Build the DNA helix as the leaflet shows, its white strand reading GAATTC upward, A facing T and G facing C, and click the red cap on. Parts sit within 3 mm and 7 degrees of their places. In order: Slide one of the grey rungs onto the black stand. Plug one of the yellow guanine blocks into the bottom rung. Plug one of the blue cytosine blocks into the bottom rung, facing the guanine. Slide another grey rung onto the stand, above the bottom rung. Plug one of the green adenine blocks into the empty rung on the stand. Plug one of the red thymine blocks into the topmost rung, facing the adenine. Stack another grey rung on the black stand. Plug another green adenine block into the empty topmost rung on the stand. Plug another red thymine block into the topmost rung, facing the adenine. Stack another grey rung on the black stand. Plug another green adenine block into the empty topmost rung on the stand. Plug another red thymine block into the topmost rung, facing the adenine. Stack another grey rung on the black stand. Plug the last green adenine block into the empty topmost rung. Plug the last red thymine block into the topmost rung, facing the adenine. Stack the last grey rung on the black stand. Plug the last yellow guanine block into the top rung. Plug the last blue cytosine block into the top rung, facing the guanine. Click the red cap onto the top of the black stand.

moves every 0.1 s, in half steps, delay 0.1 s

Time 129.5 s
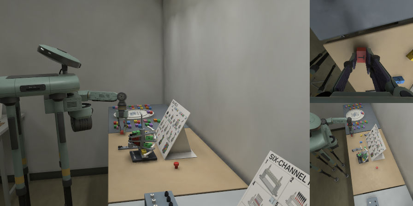C512 R435654736498598479600500492023e346592741

R500446500
R500466500
hold
R500500500
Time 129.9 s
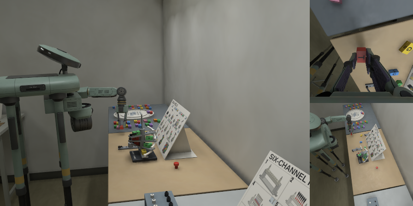C512 R435645736498598479600500492023e346588739

hold
R502498498
R509488487500504500500
R519476470500510500500
R532468446500516500500
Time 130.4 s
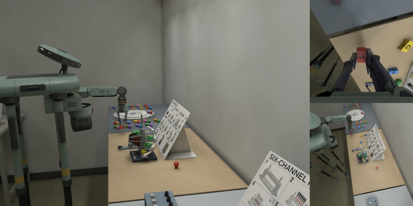C512 R436644734498598479599500490023e347587739

R546462426500522500500
R555458413498526500500e577502525
R558454407498528500500e592510528
R561454402498528500500e600490515
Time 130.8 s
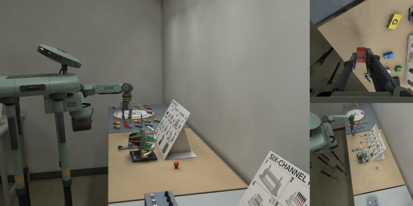C512 R446635718494598480596500473023e358584742

R563452402498526500500e603470500
R563450402498524500500e613488501
R560450407498522500500e616496495
R560452405498522500500e612482479
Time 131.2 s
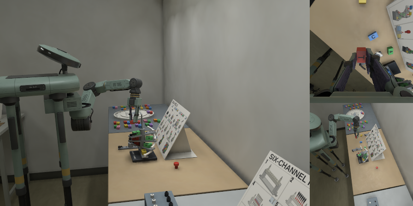C512 R460625697490598481589500455023e381581744

R559450399500524498500e619486470
R555454397500524498500e621496466
R552458393500524498500e615488453
R548466390500526500500
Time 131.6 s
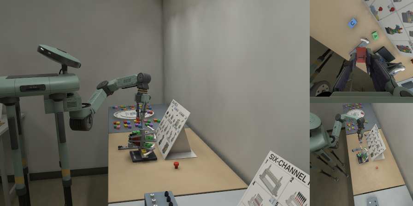C512 R472614676486598483580500440023e407579739

R541472385500528500500e601482432
R535480383498530498500e607508432
R529488384498530498500e600512426
R524496391500528498500e582502422
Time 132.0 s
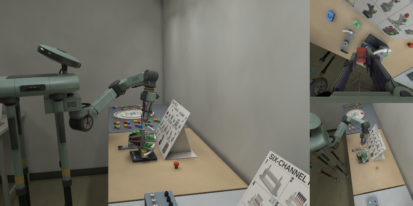C512 R481609651483598486565500424023e431576725

R517502403500526498500
R512510430498520498500
R509514455498512498500
R504512479
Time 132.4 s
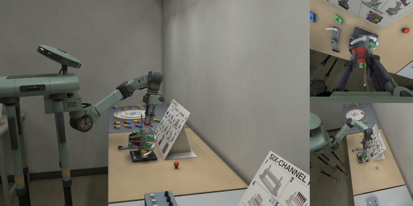C512 R485610632481598489551500414023e446576710

R501504494500502500500
R500500502
hold
hold
hold
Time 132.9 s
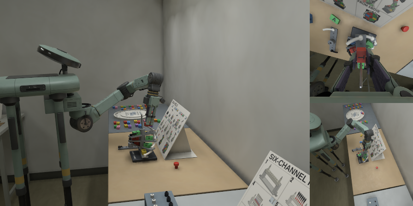C512 R485610631481598489549500413023e447577708

R500500502
hold
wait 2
R500516502500498500500
R500530502
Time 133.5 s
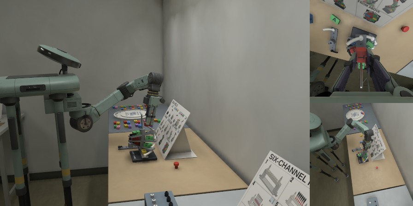C512 R485611631481598489550500413023e447577708

R500534502
R500530500500498500500
R500522500
R500514500
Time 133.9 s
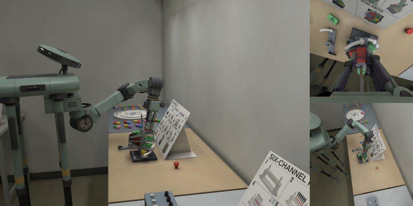C512 R485618631481598489551500414023e447579710

R500510500
R500510500
R500508500
R500506500
